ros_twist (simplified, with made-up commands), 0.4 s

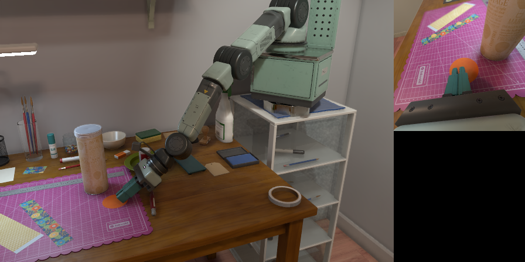R 726 -225 22, 67 -46 -58, -57 -82 0, 5. Camera 1295 439 573, -76 -53 -38, -56 83 -1

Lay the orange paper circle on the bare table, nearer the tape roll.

twist: {linear: {x: 0.022, y: 0.080, z: 0.000}, angular: {x: 0.01, y: 0.04, z: 0.31}}
gripper: {position: 0.008}
